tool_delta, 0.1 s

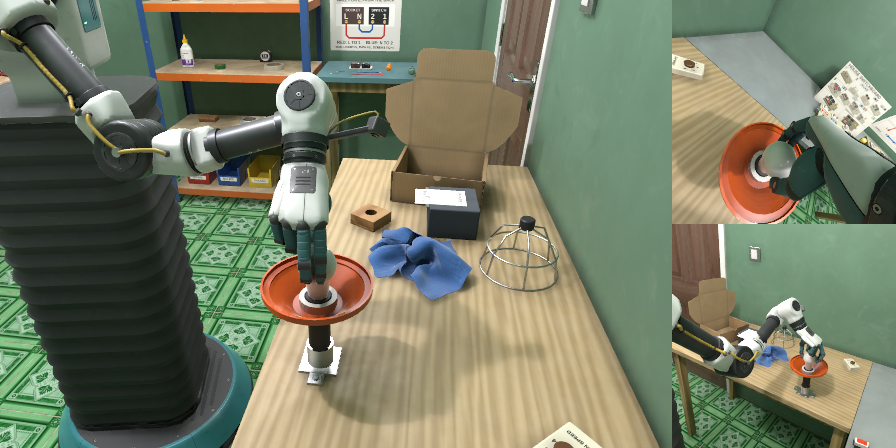R -34 383 567, 0 100 0, -5 0 -100, 48, tips 12 15 124, 24 78 125, 6 78 125, -10 43 56, -22 42 51. Base. Camera 574, -1 49 87, 100 1 0

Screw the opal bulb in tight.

R501500499500500501485t503506500i499497500m500497500r500500500l501499501
